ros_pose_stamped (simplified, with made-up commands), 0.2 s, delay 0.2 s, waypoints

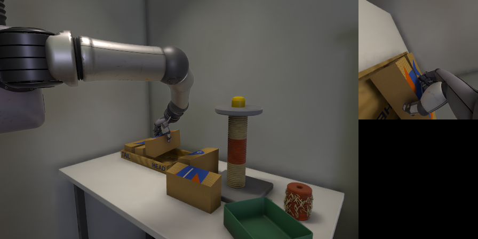R 591 3 847, 26 14 -95, 3 99 15, 50, tips 13 8 104, 18 71 106, 4 71 105, -11 72 102. Base. Camera -92 -625 1090, 77 61 -17, 62 -79 -1
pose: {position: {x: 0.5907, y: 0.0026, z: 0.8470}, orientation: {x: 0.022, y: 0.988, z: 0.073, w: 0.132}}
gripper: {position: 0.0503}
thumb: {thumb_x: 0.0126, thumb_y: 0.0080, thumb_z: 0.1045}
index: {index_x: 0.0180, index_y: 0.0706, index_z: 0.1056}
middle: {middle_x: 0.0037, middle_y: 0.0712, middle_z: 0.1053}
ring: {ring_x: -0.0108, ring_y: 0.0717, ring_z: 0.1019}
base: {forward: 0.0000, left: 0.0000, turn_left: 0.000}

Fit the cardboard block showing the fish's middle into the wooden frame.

pose: {position: {x: 0.5854, y: 0.0024, z: 0.8285}, orientation: {x: 0.026, y: 0.988, z: 0.072, w: 0.132}}
gripper: {position: 0.0347}
thumb: {thumb_x: 0.0126, thumb_y: 0.0250, thumb_z: 0.1025}
index: {index_x: 0.0180, index_y: 0.0616, index_z: 0.1045}
middle: {middle_x: 0.0043, middle_y: 0.0663, middle_z: 0.1045}
ring: {ring_x: -0.0102, ring_y: 0.0678, ring_z: 0.1017}
base: {forward: 0.0001, left: -0.0005, turn_left: 0.000}
